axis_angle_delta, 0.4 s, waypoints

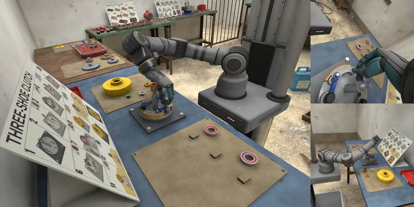R 451 42 73, -5 3 -100, -22 97 4, 6, tips 12 30 104, 19 48 106, 5 48 105. Base. Camera 731 495 405, -39 -75 -54, -86 51 -8

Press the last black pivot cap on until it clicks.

position: -0.1 0.0 -0.8; rotation: 0.18 -0.98 0.01 0.5; gripper: 0.0; thumb: 0.1 1.6 -0.6; index: -0.2 -1.1 -0.4; middle: 0.0 -0.8 -0.4
